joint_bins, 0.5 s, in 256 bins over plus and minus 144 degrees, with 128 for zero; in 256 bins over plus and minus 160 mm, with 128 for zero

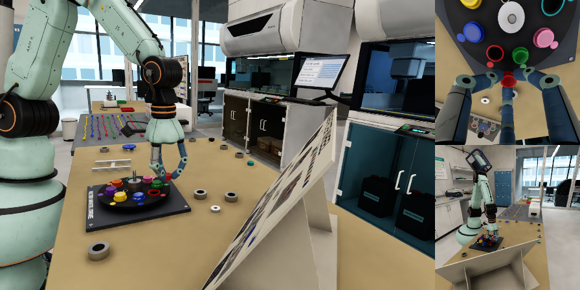R joints 56 11 119 12 44 -92, 216 -331 74, 2 -1 -100, 89 46 1, 19, tips 0 -15 146, 16 9 146, -16 9 146. Torso joints 232. Base. Camera -86 -878 328, 63 73 -27, 76 -65 4

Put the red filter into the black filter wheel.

131 128 132 129 125 123 8 128 128 128 127 129 128 129 129 128 128 128 128 128
